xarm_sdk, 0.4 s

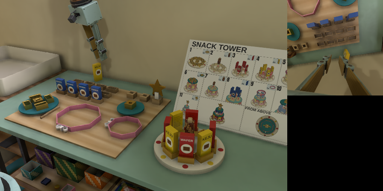R 812 202 160, 22 -8 -97, 33 95 -1, 34. Camera -140 -580 551, 77 45 -45, 49 -87 -4
arm.set_servo_cartesian([812.2, 202.0, 159.8, -179.4, 13.5, 161.1])
arm.set_gripper_position(164)

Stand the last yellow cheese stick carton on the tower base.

arm.set_servo_cartesian([843.3, 261.0, 138.5, -180.4, 15.2, 162.2])
